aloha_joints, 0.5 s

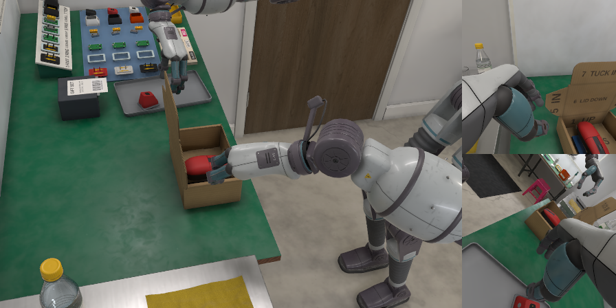R joints 74 40 -43 71 95 -86 -89, 794 -279 911, 17 7 -98, -24 97 3, 66, tips 21 14 153, 30 101 154, 5 101 154. L joints 52 53 -29 112 54 -52 54, 748 224 1020, 17 -56 -81, -99 -10 -14, 31, tips 21 -32 153, 29 -83 155, 6 -84 155. Torso joints 491. Base. Camera 980 914 1731, -23 -70 -68, -96 26 6
[0.904, 0.927, -0.501, 1.959, 0.940, -0.908, 0.940, 0.26, 0.021, -0.032, 0.153, 0.029, -0.083, 0.155, 0.006, -0.084, 0.155, 1.290, 0.701, -0.754, 1.244, 1.654, -1.499, -1.548, 0.56, 0.021, 0.014, 0.153, 0.030, 0.101, 0.154, 0.005, 0.101, 0.154, 0.491, 0.000, 0.000, 0.000]

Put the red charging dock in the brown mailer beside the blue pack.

[0.903, 0.928, -0.500, 1.960, 0.941, -0.907, 0.940, 0.26, 0.022, -0.033, 0.153, 0.029, -0.084, 0.155, 0.005, -0.085, 0.155, 1.326, 0.652, -0.718, 1.028, 1.654, -1.493, -1.929, 0.56, 0.021, 0.014, 0.153, 0.030, 0.101, 0.154, 0.005, 0.101, 0.154, 0.491, 0.000, 0.000, 0.000]
